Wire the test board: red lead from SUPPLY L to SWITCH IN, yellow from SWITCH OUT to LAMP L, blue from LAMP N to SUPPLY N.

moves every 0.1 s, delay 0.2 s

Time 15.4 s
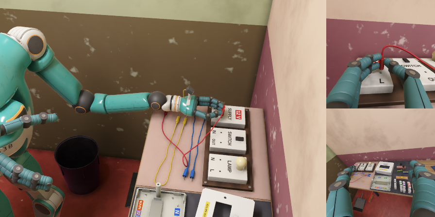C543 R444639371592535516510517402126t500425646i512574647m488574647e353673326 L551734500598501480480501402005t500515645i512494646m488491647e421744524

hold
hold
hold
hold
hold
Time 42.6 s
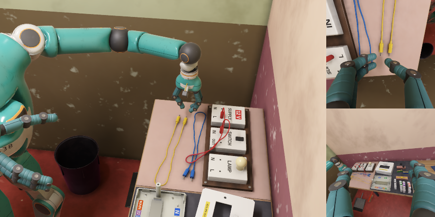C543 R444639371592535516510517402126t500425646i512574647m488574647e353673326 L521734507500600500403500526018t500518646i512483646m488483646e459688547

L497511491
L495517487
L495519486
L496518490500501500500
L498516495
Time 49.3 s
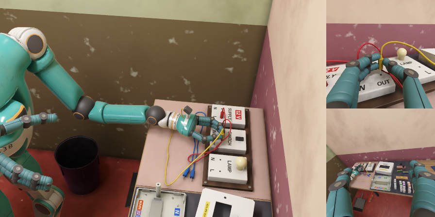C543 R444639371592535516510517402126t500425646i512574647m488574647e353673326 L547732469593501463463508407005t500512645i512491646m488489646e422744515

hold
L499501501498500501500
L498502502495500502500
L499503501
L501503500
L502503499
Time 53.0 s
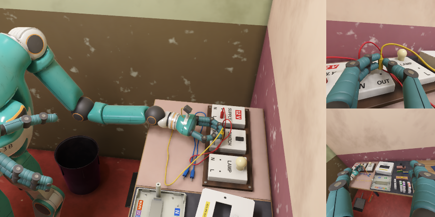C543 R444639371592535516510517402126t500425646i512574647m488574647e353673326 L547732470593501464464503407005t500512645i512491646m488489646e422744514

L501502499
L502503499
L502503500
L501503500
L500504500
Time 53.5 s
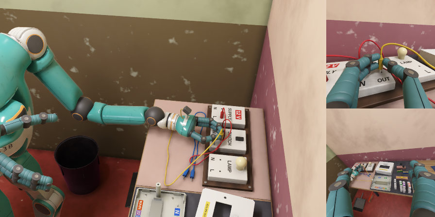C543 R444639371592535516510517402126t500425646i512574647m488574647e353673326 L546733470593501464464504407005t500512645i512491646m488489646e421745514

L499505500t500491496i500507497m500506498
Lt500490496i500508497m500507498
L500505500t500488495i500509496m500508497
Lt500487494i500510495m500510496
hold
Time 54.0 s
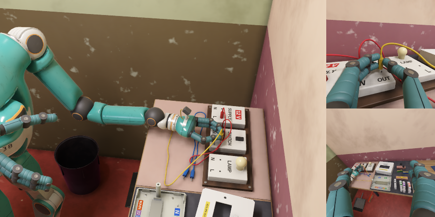C543 R444639371592535516510517402126t500425646i512574647m488574647e353673326 L546734470593500464464504407005t500512645i512491647m488488646e421745514

hold
L500503500
L500500500
L500497500
L500494500
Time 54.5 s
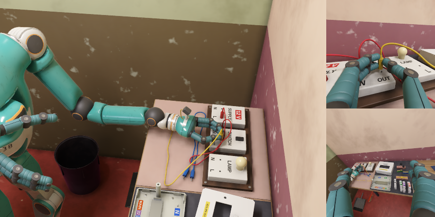C543 R444640371592535516510517402126t500425646i512574647m488574647e353673326 L546734470593500464464504407005t500512645i512491646m488488646e421745514

L500493500t500489496i500509497m500508497
L500495500
Lt500489495
L500499500
hold
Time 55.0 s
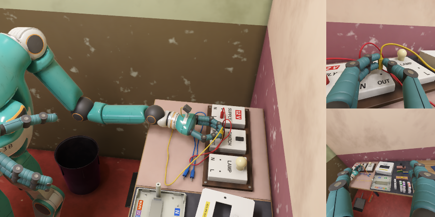C543 R444639371592535516510517402126t500425646i512574647m488574647e353673326 L546731470593501464464504407005t500512645i512491647m488488646e421745514

hold
L499502500
L499504499499500501500
L500504499
L501503499499500500500
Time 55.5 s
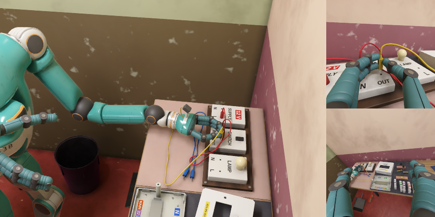C543 R444639371592535516510517402126t500425646i512574647m488574647e353673326 L546732470593501464464504407005t500512645i512491647m488488646e421745514

L501503499
L502503499
L502503500
L501503500
L500503500
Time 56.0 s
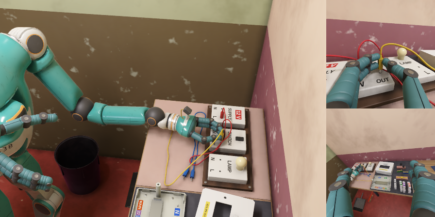C543 R444639371592535516510517402126t500425646i512574647m488574647e353673326 L547733469593501464464502407005t500512645i512491647m488488646e421745513

L499503500
hold
L500502500
Lt500491496i500508496m500507497
hold
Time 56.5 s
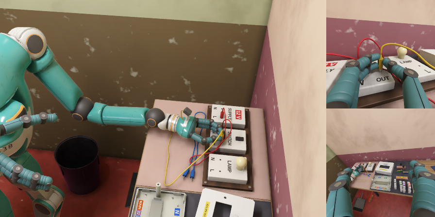C543 R444639371592535516510517402126t500425646i512574647m488574647e353673326 L547734469593501464464503407005t500512645i512491647m488488646e421745514

Lt500488494i500510495m500510496
L500503501t500481491i500515493m500514494
L500505501499500501500t500480490i500516493m500516494
L501508500m500515493
L501511500500500502500m500515493
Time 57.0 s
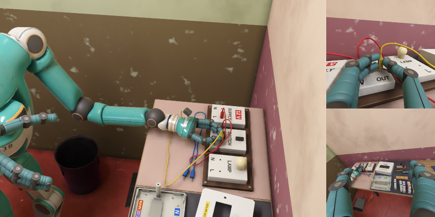C543 R444639371592535516510517402126t500425646i512574647m488574647e353673326 L547735470593500464464502407004t500511645i512491646m488489646e421745514

L501511500
L500513500501500503500
L500515499
L501514500
L501514500
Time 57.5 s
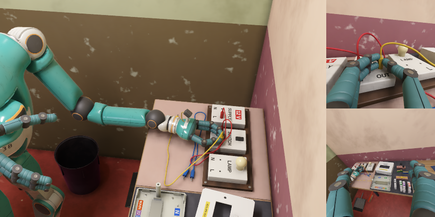C543 R443639371592535516510517402126t500425646i512574647m488574647e352673326 L547737469593502464464502407004t500511645i512491646m488489646e422744514

hold
hold
L500509500
L500505500500500502500
L500502500500500501500
L500499501500500500500
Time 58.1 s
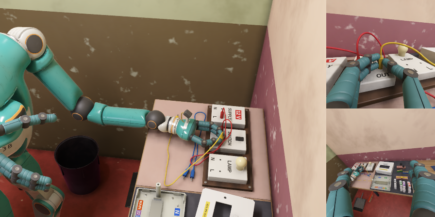C543 R443640371592535516510518402126t500425646i512574647m488574647e353673326 L547737469593501464464502407004t500511645i512491646m488489646e422744514

L500498500
hold
hold
hold
L500500500
L500501500t500486493i500510495m500510495
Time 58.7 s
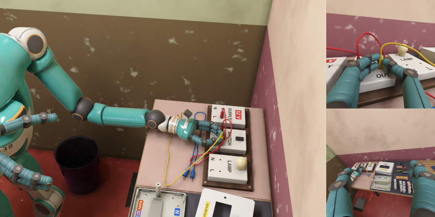C543 R444639371592535516510517402126t500425646i512574647m488574647e353673326 L547737469593502464464502407004t500511645i512491646m488489646e421745513

Lt500498498i500500498m500501498
Lt500506500i500493500m500495500
L497500502t500507501i500492501m500495501
L492498504t500507501i500492501m500495501
L486496506501501501500t500503501i500496501m500497501
L483493508503503501500i500499500m500499500
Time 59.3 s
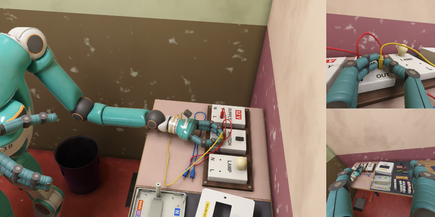C543 R444639371592535516510517402126t500425646i512574647m488574647e353673326 L547737470593501464464502407013t500516645i512486646m488485646e421745514

L483490511506505503500t500499500e494501529
L484487512509507505500e501496538
L485484511511509506500e509490544
L487485511513510507500
L488484512514511507500
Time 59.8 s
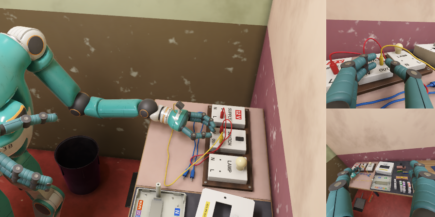C543 R444639371592535516510517402126t500425646i512574647m488574647e352673326 L539733474591507459459506409019t500518646i512483647m488483647e417746525

L488483511515511507500
L488485511515511508500
L488487511514511508500
L490490512514511508500
L492493513515512508500
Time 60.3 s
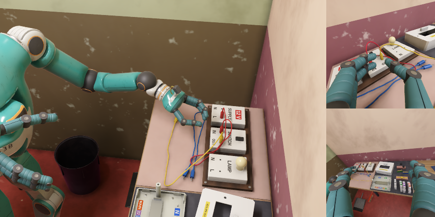C543 R444639371592535516510517402126t500425646i512574647m488574647e353673326 L531724480579532447440523424018t500518646i512483647m488483647e426734548

L493498513515512507500
L493501513514511507500
L494503513514510508500
L494502514514511508500
L494503514514511508500
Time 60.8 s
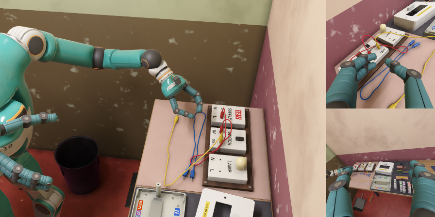C543 R444639371592535516510517402126t500425646i512574647m488574647e353673326 L526722487561557445422531445018t500518646i512483647m488483647e434717561

L494503513515511507500
L494503512515511507500
L494503512514511508500
L494503513514510508500
L495503513515510507500
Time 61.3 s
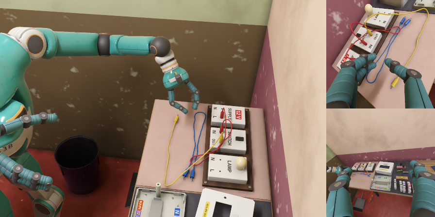C543 R444639371592535516510517402126t500425646i512574647m488574647e353673326 L522724495541578453409530471018t500518646i512483647m488483647e441704565

L494504513515511507500
L494503512515511508500
L494503512515511508500
L494503512514510507500
L494505512514510507500
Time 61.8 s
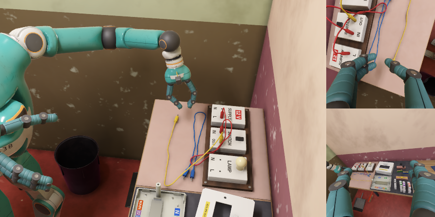C543 R444639371592535516510517402126t500425646i512574647m488574647e353673326 L519726501523592467403523494018t500518646i512483647m488483647e448695562

L495506510514510507500
L496509507512509506500
L497512505510507505500
L499513503508506504500
L500512501505504503500
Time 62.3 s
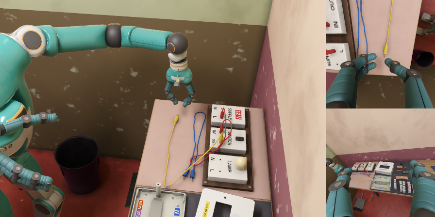C543 R444639371592535516510517402126t500425646i512574647m488574647e353673326 L515729508505599491402507518018t500518646i512483647m488483647e453690556

L500508499503502501500
L500504499
L500502500
hold
L500500500500500501500
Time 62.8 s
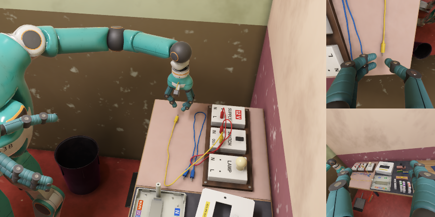C543 R444639371592535516510517402126t500425646i512574647m488574647e353673326 L514734509501600500403501525018t500518646i512483647m488483647e455691553

hold
L500500500
L499501500
L498505497
L496510492
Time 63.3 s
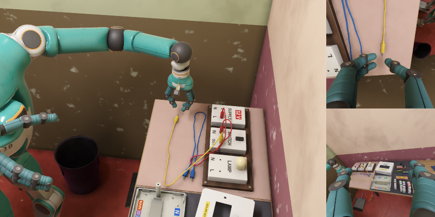C543 R444639371592535516510517402126t500425646i512574647m488574647e353673326 L514734509500600500403500525018t500518646i512483647m488483647e455691552

L493517489
L492520488
L495518491
L498515496
L499513499
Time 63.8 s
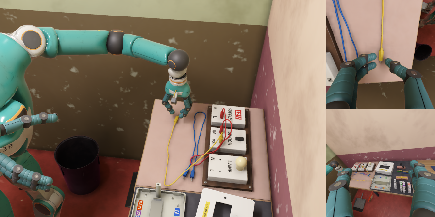C543 R444639371592535516510517402126t500425646i512574647m488574647e353673326 L512741505500600500403500525018t500518646i512483647m488483647e455695551

L500511500
L500508500
L500505500
hold
L500504500500500500500
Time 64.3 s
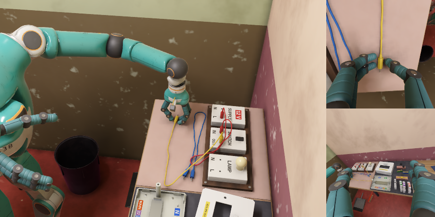C543 R444639371592535516510517402126t500425646i512574647m488574647e353673326 L511747504500600500403500525018t500518645i512483647m488483646e454698551

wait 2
L500502499
L500500499
L499502499
L499503499
L500504499
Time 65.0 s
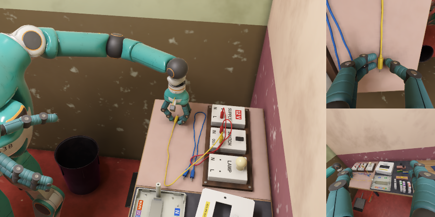C543 R444640371592535516510517402126t500425646i512574647m488574647e353673326 L511747504500600500403500525018t500518645i512483646m488483646e454698551

Lt500496500i500504500m500504500
Li500505500
Lt500495500m500505500
Lt500495500i500506500m500505500
Lt500494500i500505500m500502500
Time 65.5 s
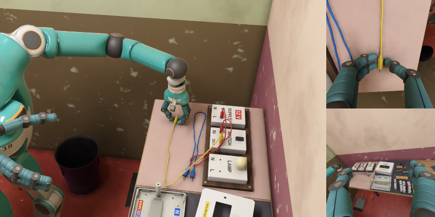C543 R444639371592535516510517402126t500425646i512574647m488574647e353673326 L511747504500600500403500525015t500517646i512485647m488486647e454698551

Li500505500m500499500
Lt500493499i500506500
L501505499t500495498i500502499m500502499
Lt500490496i500505497m500507498
Lt500485493i500509495m500511496
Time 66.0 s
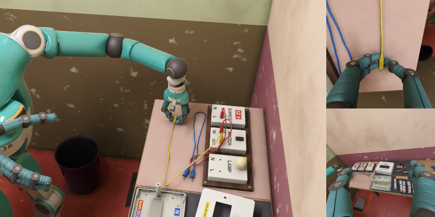C543 R443639371592535516510517402126t500425646i512574647m488574647e353673326 L511746504500600500403499525010t500516647i512490647m488487647e454698551

L501504499t500484493i500510495m500510496
L501501499
L502497499
L502490497498499499500
L502484495496498498500t500488495i500508497m500508497
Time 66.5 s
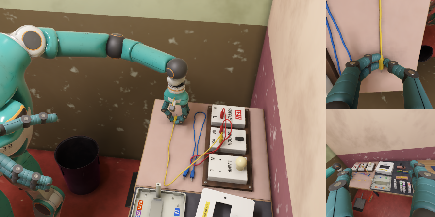C543 R444639371592535516510517402126t500425646i512574647m488574647e353673326 L511747504500600500403500525005t500513645i512492646m488490646e454698551

L504482491492496496500t500490496i500506498m500506498
L505482487489494495500
L506484483487493495500i500507497
L507485481485492495500
L508485480484492494500
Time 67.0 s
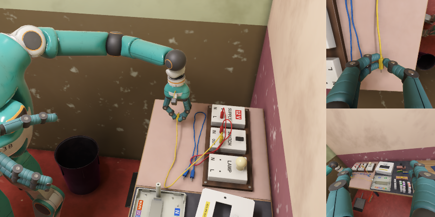C543 R444639371592535516510517402126t500425646i512574647m488574647e353673326 L513738498506599487402508518006t500513645i512491646m488489646e454696552

L507485480484492494500
L507485480484492494500
L508485480484491494500
L508485480485491494500
L507485480485492494500
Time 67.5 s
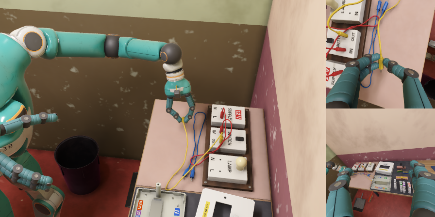C543 R444639371592535516510517402126t500425646i512574647m488574647e353673326 L518730487521590462402522498006t500513645i512491646m488489646e451700554

L507485480484492493500
L508488480484492493500
L509491478484491494500
L510494477485491494500
L512498475485491494500
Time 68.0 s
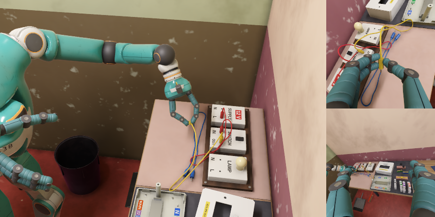C543 R444639371592535516510517402126t500425646i512574647m488574647e353673326 L522722476538573443408529476006t500513645i512491646m488489646e447707554

L513501474484491494500
L513504473484491494500
L513505473485491494500
L514505473485491494500
L514506473485491494500
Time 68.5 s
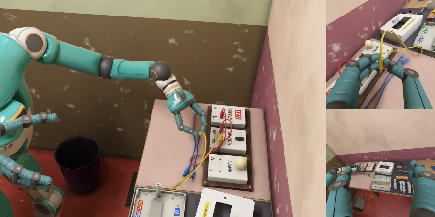C543 R444639371592535516510517402126t500425646i512574647m488574647e353673326 L530721461555550433417528453006t500513645i512491646m488489646e444719546

L514506472484490495500m500507497
L514505472484490495500
L514505474485490494500
L513507477486490494500t500488495i500509496m500508496
L510511482487490494500t500487494i500510496m500509496
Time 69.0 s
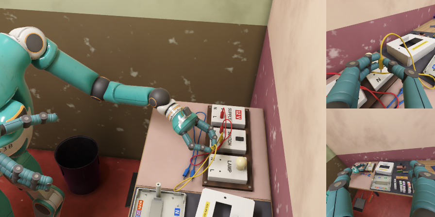C543 R444639371592535516510517402126t500425646i512574647m488574647e353673326 L538724447570524433429520432006t500513645i512491646m488489646e438732528

L508514487488490495500t500486494m500510496
L505515492490490496500t500489495i500508496m500508497
L503512495492492497500t500491496i500507497m500507498
L502509498496495498500
L501505500498497499500
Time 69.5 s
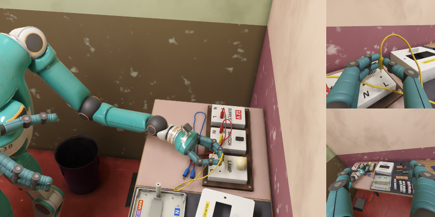C543 R444639371592535516510517402126t500425646i512574647m488574647e353673326 L542729439583503444444509418005t500512645i512491646m488489646e430739509

hold
hold
hold
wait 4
L499503502499500501500
L499506503499500502500
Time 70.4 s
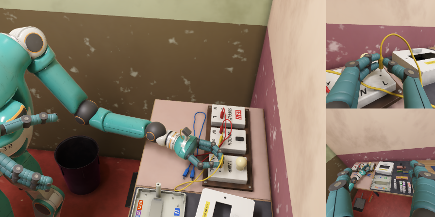C543 R444639371592535516510517402126t500425646i512574647m488574647e353673326 L543731439585501447447507416006t500513645i512491646m488489647e427741504

L500506502
L501504500
L501503499
L502503498
L501503499
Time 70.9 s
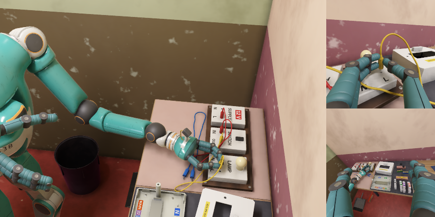C543 R444639371592535516510517402126t500425646i512574647m488574647e353673326 L543734439585502447447506415006t500513645i512491646m488489647e427741505

L500503500
L500504500
L500504500
hold
Lt500490496
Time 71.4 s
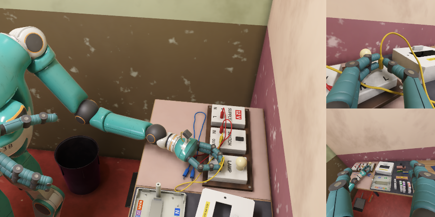C543 R444639371592535516510517402126t500425646i512574647m488574647e353673326 L543735439585501447447506415006t500513645i512491646m488489647e427741505

Lt500489495i500509496m500509496
Lt500487495i500510496m500510496
Lt500484493i500512495m500512495
L500504500t500481490i500515493m500515493
L500506500t500480490i500516493m500516493
L500509500
L500510500501500501500
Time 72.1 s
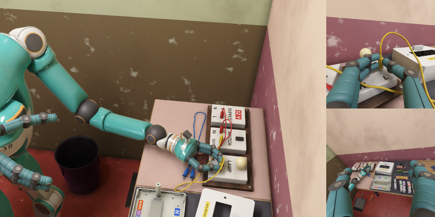C543 R444639371592535516510517402126t500425646i512574647m488574647e353673326 L543735439585501447447506415004t500512645i512491646m488490646e427741505

L500512499502500502500
L501515499
L501516500
L500514500501500503500
L500515500
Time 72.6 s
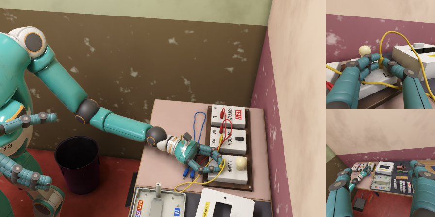C543 R443639372592535516510517402126t500425646i512574647m488574647e352673326 L543738439585501447447506415004t500511645i512491646m488489646e428740506

hold
hold
L500510500501500502500
L500506500501500501500
L500502500500500501500
L500499500500500500500
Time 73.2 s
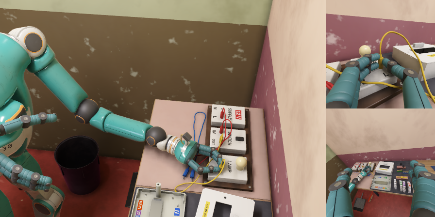C543 R443640372592535516510518402126t500425646i512574647m488574647e353673326 L543738439585501447447506415004t500511645i512491646m488489646e428740506

L500498500
hold
L500499500499500500500t500486494i500512495m500512495
Lt500486493
Lt500483492i500514494m500514494
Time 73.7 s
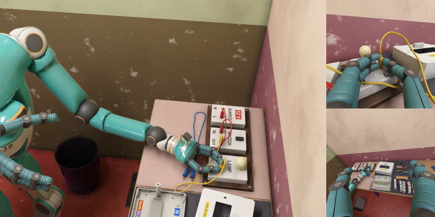C543 R444639371592535516510517402126t500425646i512574647m488574647e353673326 L543737439585502447447507415004t500511645i512491646m488490646e427741505

Lt500482491
L500500500t500488494i500509496m500509496
L500501500t500498498i500499498m500501498
Lt500505500i500493500m500494500
L499501501t500506500i500492500m500494500
L497500503t500506501i500493501m500494501
L493500505i500497501m500495501
L489497507500501502500t500501500i500499500
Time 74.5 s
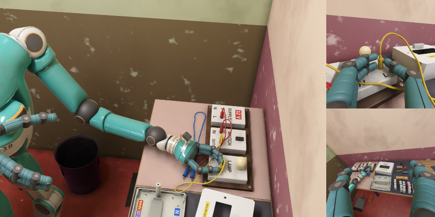C543 R444639371592535516510517402126t500425646i512574647m488574647e353673326 L543737439585501447447506415015t500516645i512485646m488485646e427741506

L486495509499501504500m500499500
L486492508497500508500t500499500m500501500
L488490506495500512500e489505495
L491489503494501515500e496501493
L494490503493501517500m500501500
